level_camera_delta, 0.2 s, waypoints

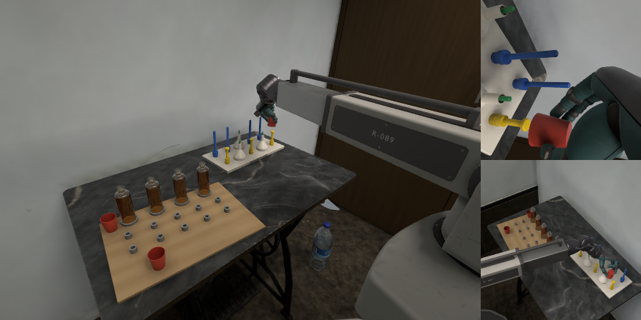R 140 348 1013, 53 79 31, -53 2 85, 29, tips 15 23 122, 24 67 123, 6 67 122, -8 30 71, -17 31 64. Base. Camera 499, 1 48 88, 100 -1 0

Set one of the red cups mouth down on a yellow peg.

R508512519508503491485t501506499i500496499m500499500r500500499l500500501 B500500500
